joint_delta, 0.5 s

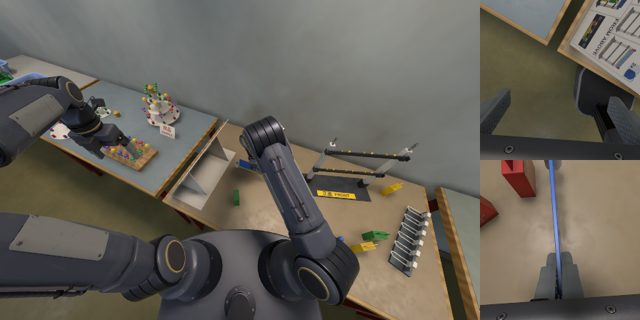R joints -34 74 -33 76 -5 58 136, 502 -122 95, -18 -38 -91, -91 40 1, 4. L joints 18 3 -2 93 -19 77 -17, 371 412 401, 0 0 -100, 0 -100 0, 110. Torso joints 567. Base. Head 0 54. Camera 46 2 831, 58 0 -81, 0 -100 0

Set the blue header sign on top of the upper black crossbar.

R442284431720430469432496 L500501500500500500500500 B500500500 E500500
